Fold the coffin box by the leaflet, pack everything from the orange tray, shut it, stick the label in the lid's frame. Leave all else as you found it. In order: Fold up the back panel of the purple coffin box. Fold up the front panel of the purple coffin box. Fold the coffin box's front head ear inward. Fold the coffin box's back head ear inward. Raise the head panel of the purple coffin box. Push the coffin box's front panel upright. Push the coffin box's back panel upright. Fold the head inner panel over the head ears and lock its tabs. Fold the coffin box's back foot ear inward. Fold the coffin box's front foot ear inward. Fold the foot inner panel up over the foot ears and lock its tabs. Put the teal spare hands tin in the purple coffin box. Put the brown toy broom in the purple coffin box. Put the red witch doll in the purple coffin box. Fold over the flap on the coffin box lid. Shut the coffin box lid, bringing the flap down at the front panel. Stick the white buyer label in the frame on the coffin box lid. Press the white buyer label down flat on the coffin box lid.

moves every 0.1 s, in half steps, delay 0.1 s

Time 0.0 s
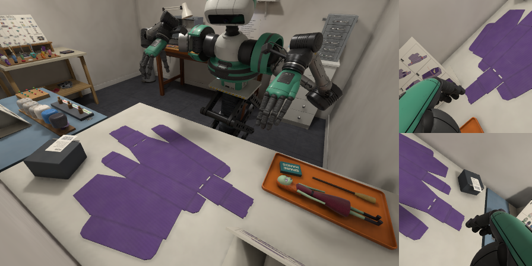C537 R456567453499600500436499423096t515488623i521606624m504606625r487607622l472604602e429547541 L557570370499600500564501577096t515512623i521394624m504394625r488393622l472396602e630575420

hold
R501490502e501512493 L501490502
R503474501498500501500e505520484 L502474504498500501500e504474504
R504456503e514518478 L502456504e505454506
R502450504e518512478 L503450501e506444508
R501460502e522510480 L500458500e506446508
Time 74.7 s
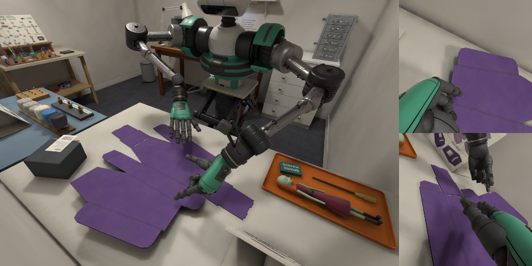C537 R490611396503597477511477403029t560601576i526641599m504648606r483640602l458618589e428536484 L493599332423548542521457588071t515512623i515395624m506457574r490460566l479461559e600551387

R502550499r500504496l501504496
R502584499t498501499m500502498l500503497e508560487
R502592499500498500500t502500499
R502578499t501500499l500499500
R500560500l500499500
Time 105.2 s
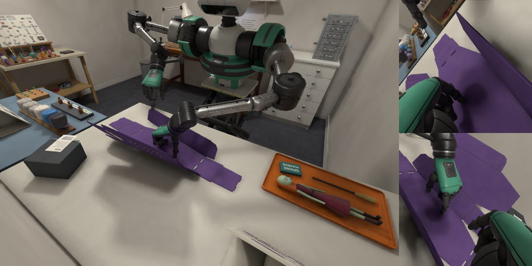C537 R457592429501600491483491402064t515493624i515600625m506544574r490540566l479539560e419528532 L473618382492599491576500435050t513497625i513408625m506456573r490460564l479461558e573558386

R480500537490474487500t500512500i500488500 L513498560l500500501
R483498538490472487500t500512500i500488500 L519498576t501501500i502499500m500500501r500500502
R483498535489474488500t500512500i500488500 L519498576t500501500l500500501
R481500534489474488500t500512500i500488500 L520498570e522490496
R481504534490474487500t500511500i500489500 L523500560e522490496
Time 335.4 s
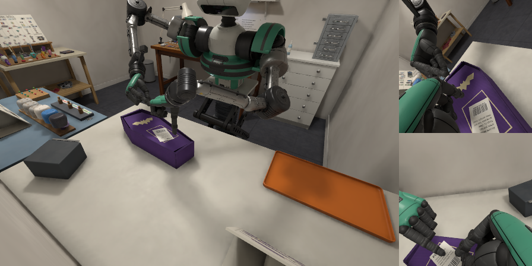C537 R454582407566561457444502417000t510546621i521548625m506544568r490541561l479540555e423514521 L474589385484599503561512422072t514513622i516397625m506456574r490460566l479461559e566571391

Lt501500500
hold
hold
Lt500499501i500497499
Lt500496501i499501500
L500502500t500487502i499506501
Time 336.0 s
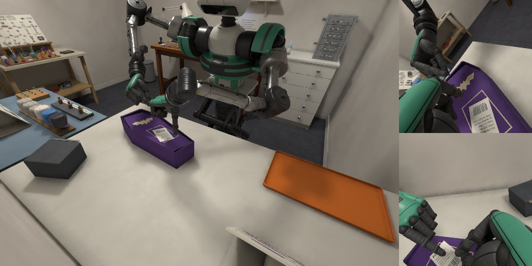C537 R454582407566561457444502417000t510546621i521548625m506544568r490541561l479540555e423514521 L474589385484599503561512422071t515513623i516397625m506456574r490460566l479461559e566571391

L500508500t500487502i499512501
L500514500t500487501
L501514502
L501514502i500506491
L500514500t500499497i500503495
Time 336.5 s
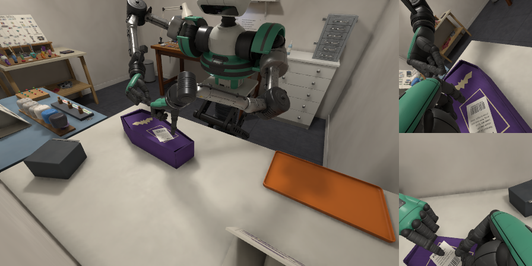C537 R454582407566561457444502417000t510546621i521548625m506544568r490541561l479540555e423514521 L474592385484599503561512422047t515496625i515412625m506456574r490460566l479461559e566572392

L502514499t500498496i500503492
L500512500t500495493i500501496
L500512500t499496493
L501514502t500495498i501504499
L501514502t499500500i500500499
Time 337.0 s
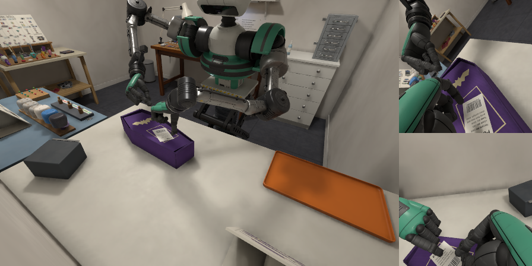C537 R454582407566561457444502417000t510546621i521548625m506544568r490541561l479540555e423514521 L474595385484599503561512422039t515491617i515416617m506456574r490460566l479461559e567574392

L501514502t500500498i500499500
L500514500
L500514500
L500510500
hold
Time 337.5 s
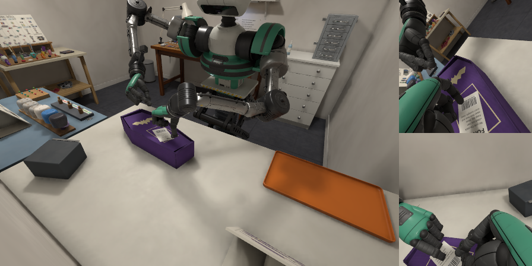C537 R454582407566561457444502417000t510546621i521548625m506544568r490541561l479540555e423514521 L474599385484599503561512422040t515491616i515416617m506456574r490460566l479461559e567575393

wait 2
L502504499t500497496i500503495
L502508496t501495493i501505493
L502512496t501495493i501505493
L502512496t501496495i501504495
L503512498t500495500i500505499m500500499r500500499
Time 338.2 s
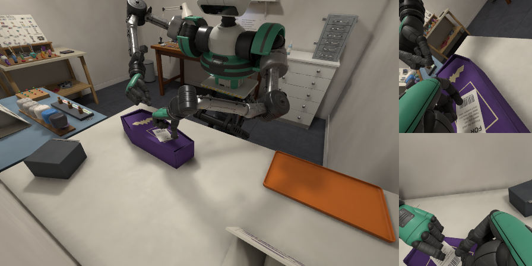C537 R454582407566561457444502417000t510546621i521548625m506544568r490541561l479540555e423514521 L474601384484599503561512422032t516485609i516421609m506456574r490460566l479461559e568576393

L503512498t500499499i500501499m499500500r500499500
L502512496t500494498i500505498m500500499r500500499l500500499
L502512496t500501498i500499499m500500501r500500501l501500500
hold
Ll500500501
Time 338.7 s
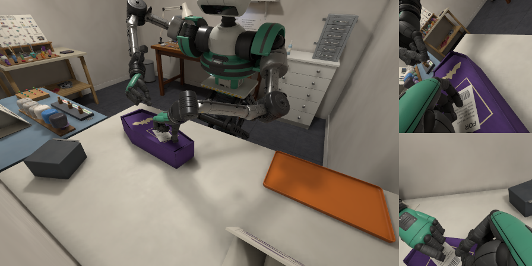C537 R454582407566561457444502417000t510546621i521548625m506544568r490541561l479540555e423514521 L475604383484599503561512422027t516482607i516424607m506456574r490460566l479461559e568577394

hold
hold
L500502503
L500504503r500500499
L500508503499500498500
L500506503
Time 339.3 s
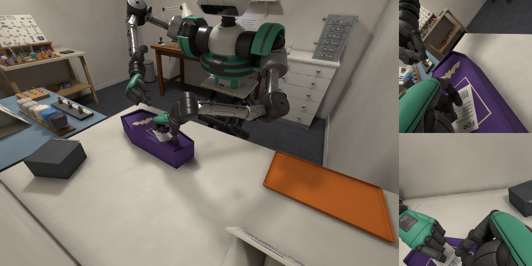C537 R454582407566561457444502417000t510546621i521548625m506544568r490541561l479540555e423514521 L475604383484599502561512422028t516483607i516423607m506456575r490460566l478461560e568577394

L501506504
L501506504499500498500
hold
hold
hold
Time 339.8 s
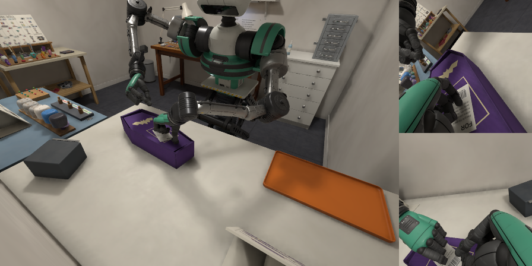C537 R454582407566561457444502417000t510546621i521548625m506544568r490541561l479540555e423514521 L475605384486599501561510422028t515483607i516423607m506456575r490460566l478461560e568577394

L498504504t501501500
L496504508t502501500
L494506509
L494506509
L494506509t501500500
L496506511
